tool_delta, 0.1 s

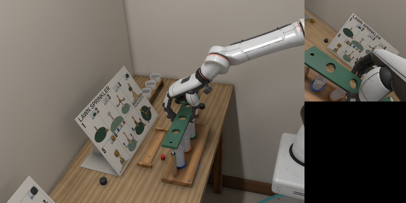R 39 852 1108, -1 100 1, -94 -2 33, 52, tips 21 29 177, 34 103 178, 9 103 178, -15 60 79, -31 60 72. Base. Camera 1046, -5 57 82, 100 9 0

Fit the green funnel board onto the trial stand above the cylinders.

R500495501501500500485t502525495i499489498m500488497r500500499l501500500 B500500500
